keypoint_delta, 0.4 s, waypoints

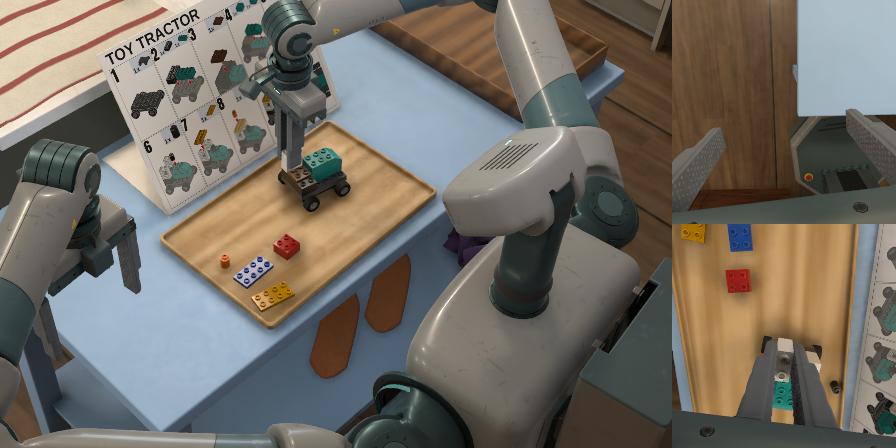R -38 1222 1263, -1 100 0, -61 -1 79, 15. L -280 1110 841, 0 100 0, 61 0 79, 128. Camera 1358, 2 74 67, 100 -3 0

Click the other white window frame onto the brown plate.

R526501512493499509512500487 L500500500500501501500500501
